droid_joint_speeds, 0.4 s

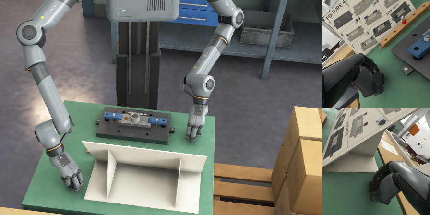R joints 39 53 -74 70 91 -17 -25, 585 -295 26, 0 0 -100, 79 61 1, 38, tips 16 19 123, 26 74 125, 6 74 124, -13 40 61. L joints -19 41 -41 108 -8 -34 41, 366 192 27, 0 0 -100, -95 31 0, 38, tips 16 -19 123, 26 -73 125, 6 -73 124, -13 -41 63. Torso joints 862. Base. Camera 1655 -152 1350, -74 12 -67, 12 99 5

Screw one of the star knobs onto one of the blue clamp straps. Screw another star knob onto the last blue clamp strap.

[0.00, 0.02, -0.01, 0.03, -0.02, 0.00, 0.02, 0.76, 0.000, 0.000, 0.000, 0.000, 0.000, 0.000, 0.000, 0.000, 0.000, 0.000, 0.003, -0.008, 0.00, 0.01, 0.00, 0.02, 0.00, -0.01, 0.00, 0.76, 0.000, 0.000, 0.000, 0.000, 0.000, 0.000, 0.000, 0.000, 0.000, 0.000, -0.003, -0.009, 0.000, 0.000, 0.000, 0.000]
